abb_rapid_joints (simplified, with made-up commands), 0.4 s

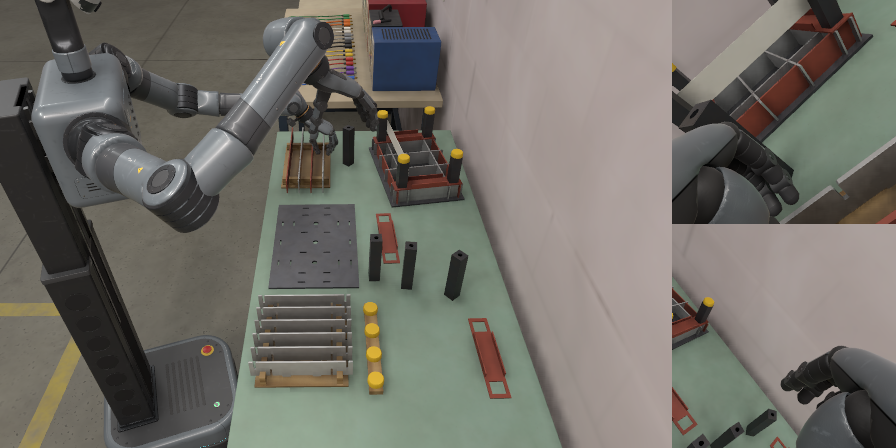R joints 66 85 -32 101 -97 86 -148, 551 -253 516, 0 0 -100, 100 0 0, 96, tips 17 -13 122, 29 106 123, 6 107 125, -18 107 121. L joints 32 36 -24 62 52 -48 -12, 692 344 69, 0 0 -100, -95 31 0, 19, tips 17 -29 124, 25 -64 125, 6 -65 124, -14 -64 121. Torso joints 785. Base. Camera 239 -1153 1044, 24 73 -64, 95 -32 -1
T_ROB_R: MoveAbsJ [65.9,84.9,-32.5,100.8,-97.1,85.8,-147.9], v10, fine, tool0;
T_ROB_R: g_MoveTo 96.0;
T_ROB_R: Set_thumb [16.9,-12.7,121.9];
T_ROB_R: Set_index [29.1,106.0,123.5];
T_ROB_R: Set_middle [5.6,107.0,124.6];
T_ROB_R: Set_ring [-18.0,106.8,121.1];
T_ROB_L: MoveAbsJ [32.3,36.1,-23.6,61.6,52.1,-47.9,-12.1], v10, fine, tool0;
T_ROB_L: g_MoveTo 19.0;
T_ROB_L: Set_thumb [17.1,-29.3,123.6];
T_ROB_L: Set_index [25.1,-64.3,124.8];
T_ROB_L: Set_middle [5.6,-65.4,124.2];
T_ROB_L: Set_ring [-14.1,-64.4,121.1];
Set_torso [785.1];
Set_base [0.0,0.0,0.0];

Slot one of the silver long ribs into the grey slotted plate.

T_ROB_L: MoveAbsJ [32.6,35.2,-23.9,59.8,52.4,-46.6,-13.2], v30, fine, tool0;
T_ROB_L: g_MoveTo 5.5;
T_ROB_L: Set_thumb [17.2,-35.8,123.7];
T_ROB_L: Set_index [23.8,-55.0,124.9];
T_ROB_L: Set_middle [5.6,-58.7,124.3];
T_ROB_L: Set_ring [-13.8,-56.2,121.2];
